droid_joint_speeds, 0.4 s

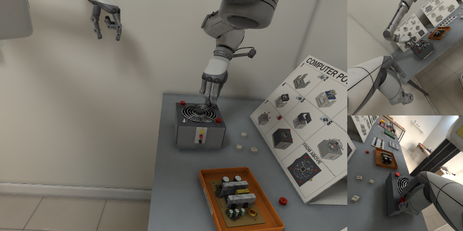R joints 68 20 -76 52 100 -106 -142, 621 -139 110, -4 -1 -100, -99 -13 4, 13, tips 16 34 135, 26 64 136, 7 62 136, -11 44 72. L joints 25 74 -34 136 71 -56 5, 497 256 272, 0 0 -100, -56 83 0, 31, tips 13 -18 134, 16 -84 136, 7 -47 80, -11 -43 71. Torso joints 848. Base. Camera -1 -447 438, 69 52 -50, 63 -77 7

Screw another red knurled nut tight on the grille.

[-0.19, 0.35, 0.31, 0.30, 0.35, 0.53, 1.19, 1.00, 0.003, 0.032, -0.009, -0.002, -0.008, -0.005, -0.001, -0.012, -0.007, 0.000, 0.000, -0.007, -0.01, 0.00, 0.00, 0.00, -0.01, 0.00, 0.00, 0.70, 0.000, 0.000, 0.000, 0.000, 0.000, 0.000, 0.000, 0.000, 0.000, 0.000, 0.000, 0.000, 0.004, 0.000, 0.000, 0.000]
